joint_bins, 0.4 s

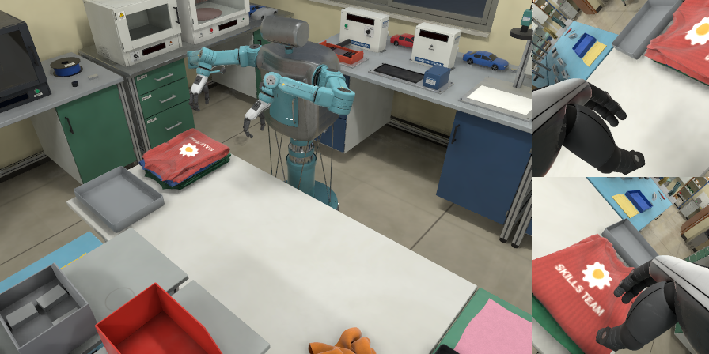R joints 97 47 -64 118 70 -96 57, 500 -182 253, -7 -1 -100, 99 14 -7, 50, tips 15 14 125, 21 79 126, 4 79 126. L joints 114 50 -85 118 76 -84 61, 500 177 252, -6 2 -100, -99 14 7, 50, tips 15 -14 125, 21 -79 126, 4 -79 125. Torso joints 249. Base. Camera 1576 1348 1204, -55 -58 -60, -70 71 -4

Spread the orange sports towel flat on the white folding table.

128 128 128 128 128 128 128 132 128 128 128 128 128 128 128 128 128 128 128 128 128 128 128 128 133 128 128 128 128 128 128 128 128 128 128 136 222 129
